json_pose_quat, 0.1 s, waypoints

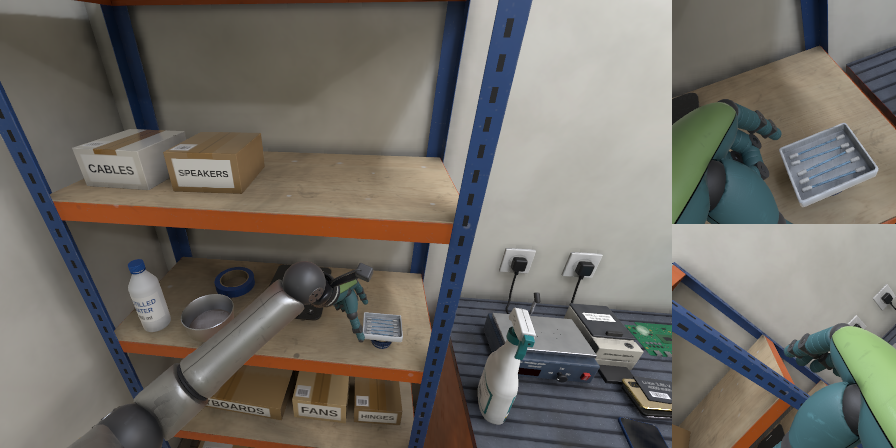R 424 -116 571, 31 93 -18, 94 -33 -10, 96, tips 15 -12 123, 21 106 124, 4 106 125, -13 107 122, -28 104 102. L 626 227 101, 14 -41 -90, -95 -31 0, 65, tips 15 7 124, 16 -101 125, 6 -44 75, -10 -40 66, -22 -39 60. Camera 131 41 630, 78 39 -49, 45 -89 0
{"right": {"position": [0.424, -0.116, 0.571], "rotation": [0.399, -0.645, -0.418, -0.500], "gripper": 0.096, "thumb": [0.015, -0.012, 0.123], "index": [0.021, 0.106, 0.124], "middle": [0.004, 0.106, 0.125], "ring": [-0.013, 0.107, 0.122], "little": [-0.028, 0.104, 0.102]}, "left": {"position": [0.626, 0.227, 0.101], "rotation": [0.130, 0.789, -0.573, 0.181], "gripper": 0.065, "thumb": [0.015, 0.007, 0.124], "index": [0.016, -0.101, 0.125], "middle": [0.006, -0.044, 0.075], "ring": [-0.010, -0.040, 0.066], "little": [-0.022, -0.039, 0.060]}}

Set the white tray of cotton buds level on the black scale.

{"right": {"position": [0.423, -0.116, 0.571], "rotation": [0.399, -0.644, -0.418, -0.500]}, "left": {"position": [0.629, 0.226, 0.099], "rotation": [0.128, 0.790, -0.573, 0.179], "index": [0.015, -0.101, 0.125], "middle": [0.006, -0.043, 0.075], "little": [-0.021, -0.039, 0.060]}}
